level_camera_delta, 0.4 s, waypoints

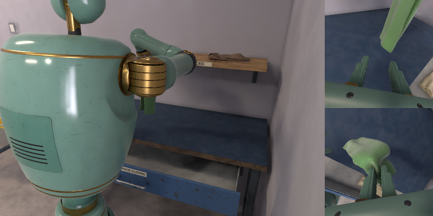R -46 310 1202, 28 94 20, 84 -34 42, 10. L -174 484 1222, 85 41 32, 34 1 -94, 39. Base. Camera 1390, 1 36 93, 100 -2 0

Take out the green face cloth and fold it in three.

R500500501501518500499 L514502495500483497500 B500500500
